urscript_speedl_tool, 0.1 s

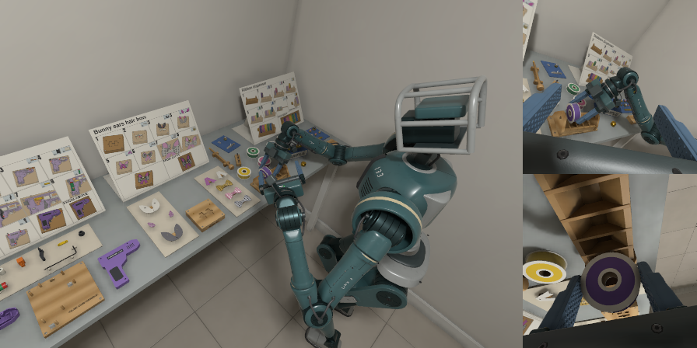R 119 815 921, -35 87 -34, 70 0 -71, 65. L 125 591 681, -7 7 100, 91 -39 9, 110. Base. Camera 894, 8 67 74, 99 -11 0

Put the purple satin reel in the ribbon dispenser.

speedl(in_tool([-0.011, 0.005, -0.005, -0.01, -0.63, 0.05]), a=5) # right
rq_move(114) # right
speedl(in_tool([0.000, 0.000, 0.000, 0.00, 0.00, 0.00]), a=5) # left
rq_move(0) # left
set_base([0.000, 0.000, 0.00])
